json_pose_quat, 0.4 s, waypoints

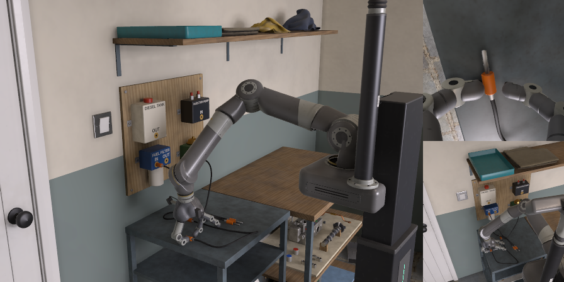R 526 298 809, 5 -16 -99, -5 -99 16, 22, tips 0 -24 158, 30 122 159, 0 21 160, -30 121 160. Camera -529 1396 1600, 63 -73 -26, -76 -65 -1
{"arm": {"position": [0.526, 0.298, 0.809], "rotation": [0.081, 0.996, -0.024, 0.025], "gripper": 0.022, "thumb": [0.000, -0.024, 0.158], "index": [0.030, 0.122, 0.159], "middle": [0.000, 0.021, 0.160], "ring": [-0.030, 0.121, 0.160]}}

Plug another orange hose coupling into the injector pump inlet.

{"arm": {"position": [0.522, 0.297, 0.808], "rotation": [0.061, 0.995, -0.021, 0.078], "thumb": [0.000, -0.024, 0.157], "index": [0.030, 0.124, 0.157], "ring": [-0.030, 0.125, 0.157]}}
